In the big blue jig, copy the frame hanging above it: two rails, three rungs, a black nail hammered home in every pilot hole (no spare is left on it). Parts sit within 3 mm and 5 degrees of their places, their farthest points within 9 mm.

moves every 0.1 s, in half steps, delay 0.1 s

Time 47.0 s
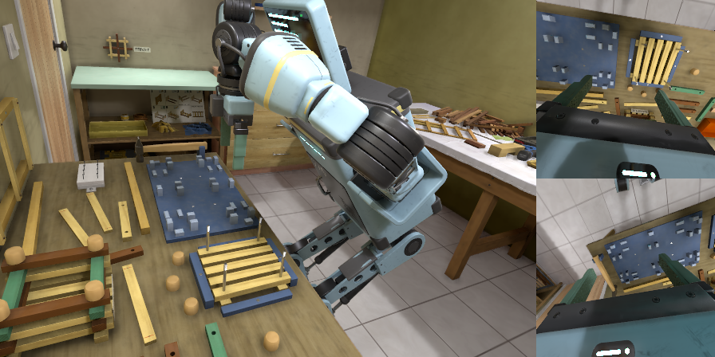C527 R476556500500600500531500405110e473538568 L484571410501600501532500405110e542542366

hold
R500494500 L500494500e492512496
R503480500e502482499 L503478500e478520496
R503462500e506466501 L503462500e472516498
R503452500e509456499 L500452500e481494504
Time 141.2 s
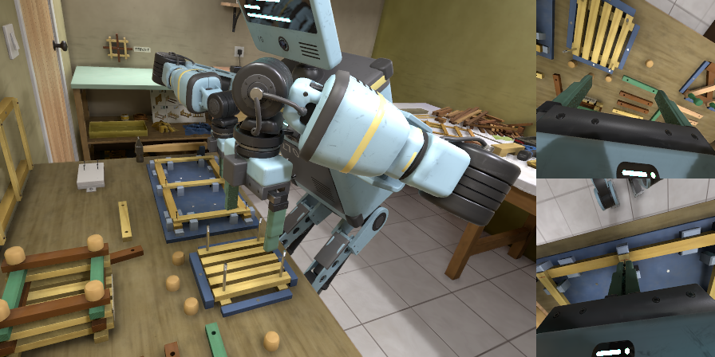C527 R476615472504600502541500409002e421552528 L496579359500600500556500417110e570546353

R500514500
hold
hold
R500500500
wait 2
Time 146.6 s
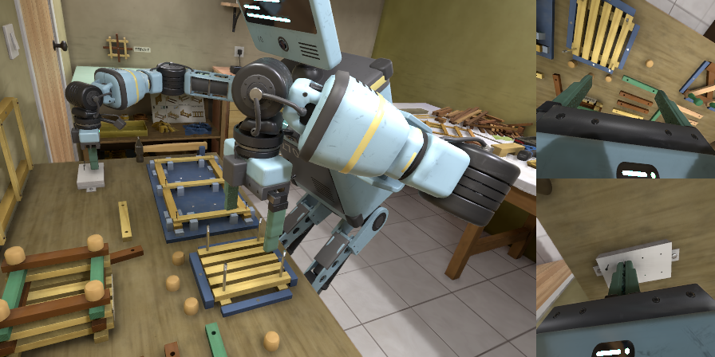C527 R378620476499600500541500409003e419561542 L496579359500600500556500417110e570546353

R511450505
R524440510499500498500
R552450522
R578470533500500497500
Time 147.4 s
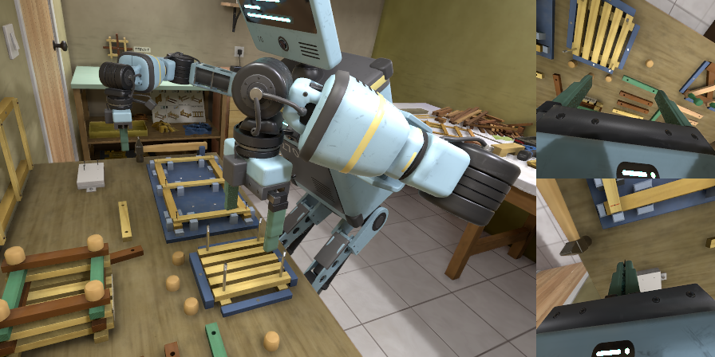C527 R403607487501600500541500409002e423556562 L496579359500600500556500417110e570546353

R582506535502500496500e514502544
R564516528
R539526516
R520526508
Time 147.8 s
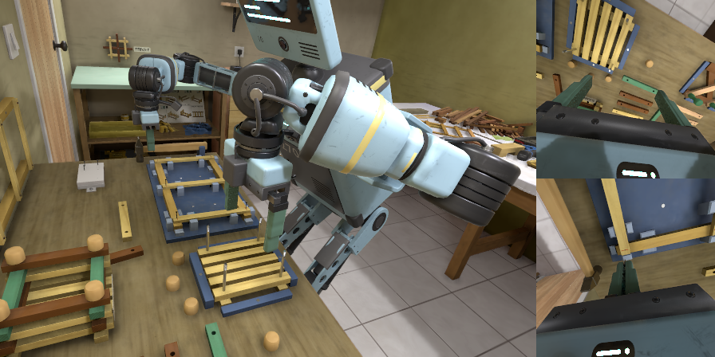C527 R417609493502600501541500409002e425557569 L496579359500600500556500417110e570546353

R507518503
hold
R500500500
hold
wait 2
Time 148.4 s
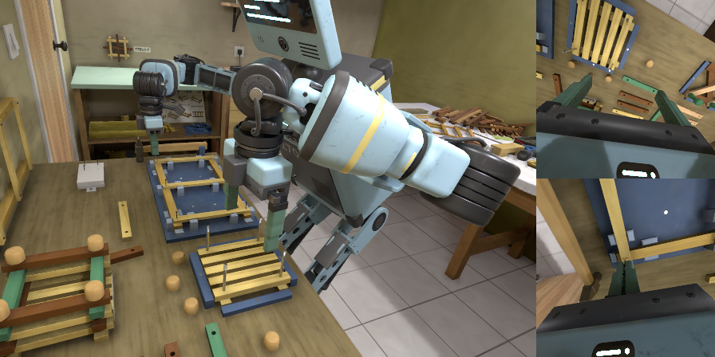C527 R418612493503600501541500409002e425558570 L496579359500600500556500417110e570546353

hold
R499502498503500500500
R499506498
R500508497504500502500
R502510499504500502500
R500510500
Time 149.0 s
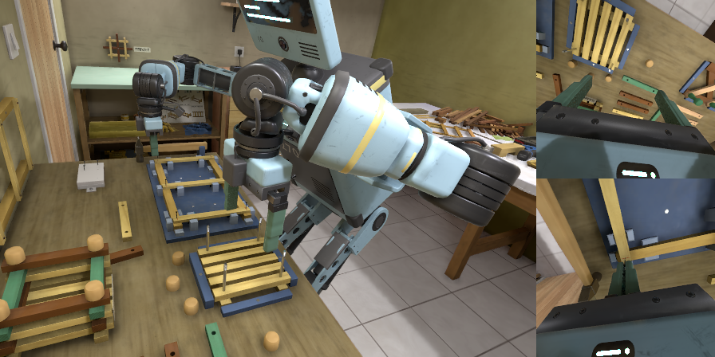C527 R418613493502600503541502409002e425558568 L496579359500600500556500417110e570546353

R500512500
R500512500
R500514500
R500518500
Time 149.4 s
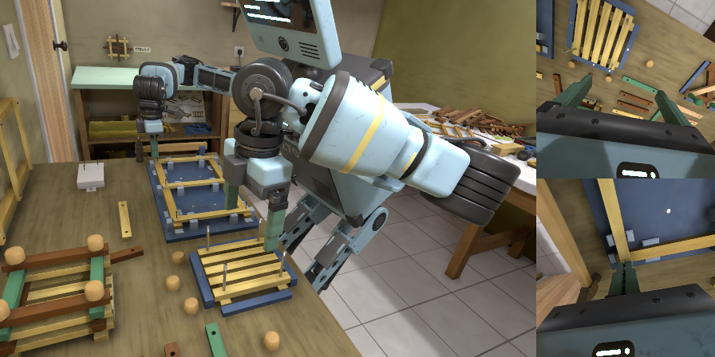C527 R418614493501600504541503409002e425559568 L497579359500600500556500417110e570546353

R500518500
R500516500
hold
hold
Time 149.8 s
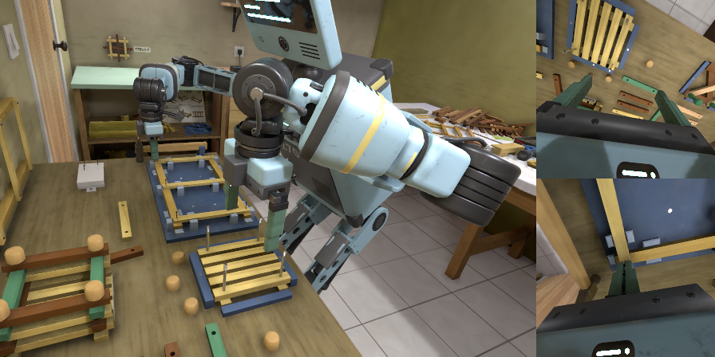C527 R418616493501600504541503409002e424559568 L497579359500600500556500417110e570546353

R500500500
hold
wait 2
R500502500500500500513
hold
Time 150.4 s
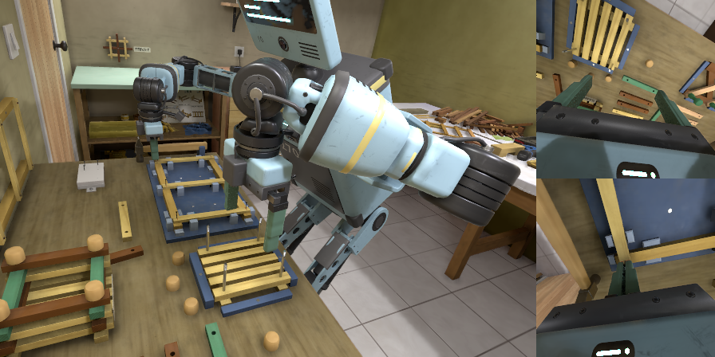C527 R418616493502600504541503409002e425559568 L496579359500600500556500417110e570546353

hold
hold
R500496500
R500488500
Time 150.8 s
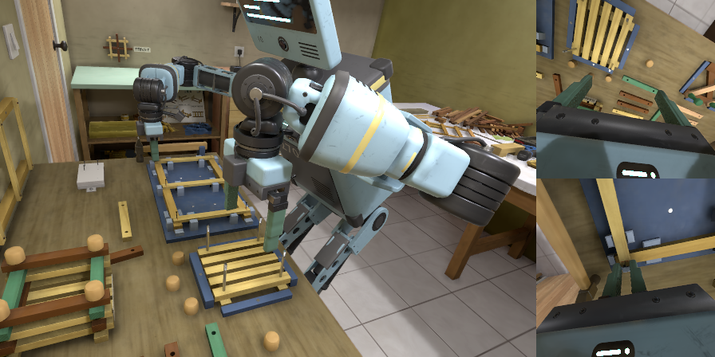C527 R418616493502600504541503409015e425559568 L496579359500600500556500417110e570546353

R492476499
R477460495
R456456490498500501500
R430470484497500500500
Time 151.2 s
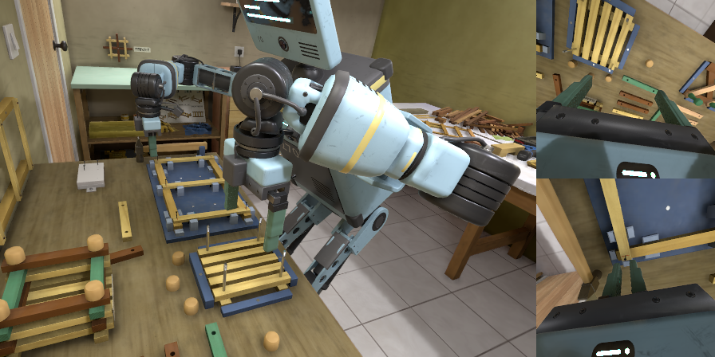C527 R414609492501600504541503409015e424557566 L496579359500600500556500417110e570546353

R410490481496500501500
R403502478e490498463
R404510480497500502500e489498457
R406516479497500502500e488504449
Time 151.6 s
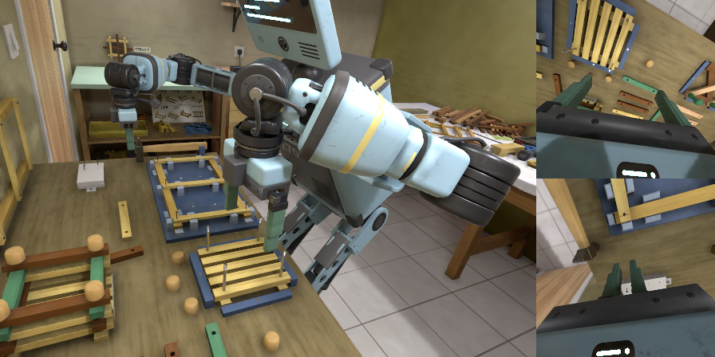C527 R396607488501600501541501409015e422556558 L496579359500600500556500417110e570546353

R412524480497500502500e489510451
R424528483
R443532489
R465530493498500501500
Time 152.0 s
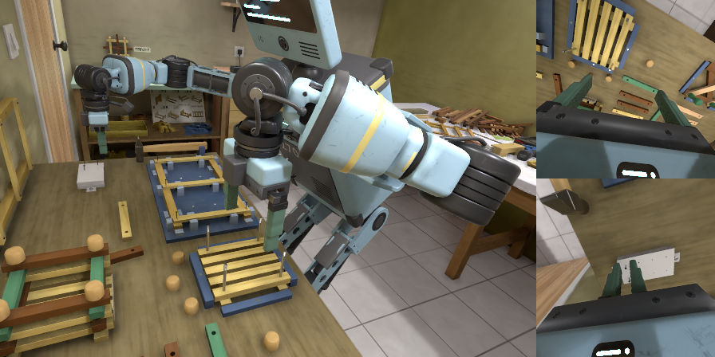C527 R378612484501600499541499409015e420559548 L496579359500600500556500417110e570546353

R482522496
R492512499
hold
hold
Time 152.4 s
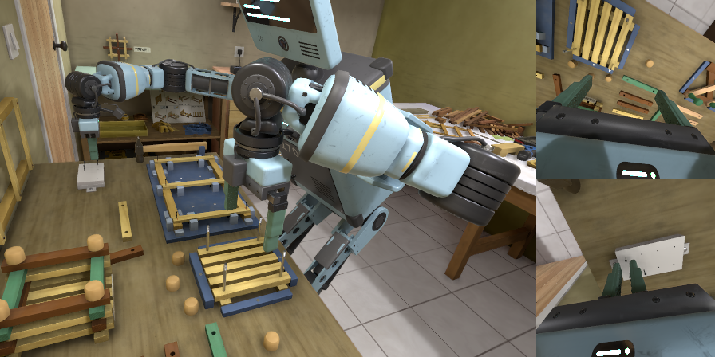C527 R375616483501600499541499409015e420560547 L496579359500600500556500417110e570546353

hold
hold
R499510498
R498520497
R498524497
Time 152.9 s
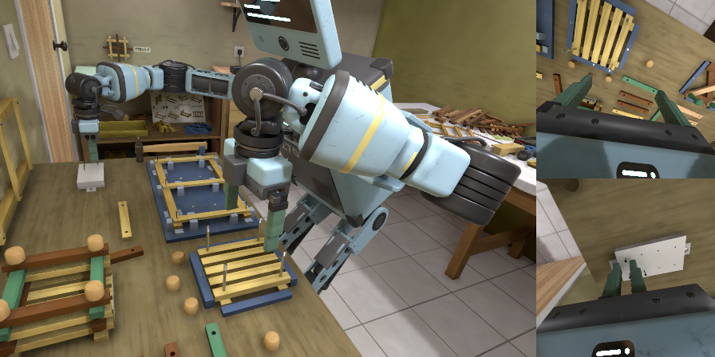C527 R374618483501600499541499409015e419561546 L496579359500600500556500417110e570546353

R499522498
hold
R501504502
hold
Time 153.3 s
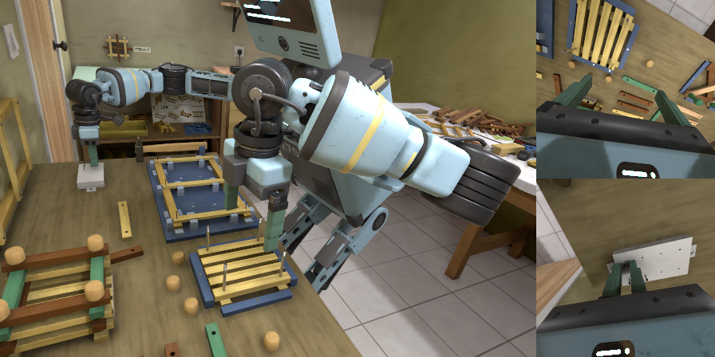C527 R374621483501600499541499409015e419563546 L496579359500600500556500417110e570546353

hold
R500500500500500500485
hold
hold
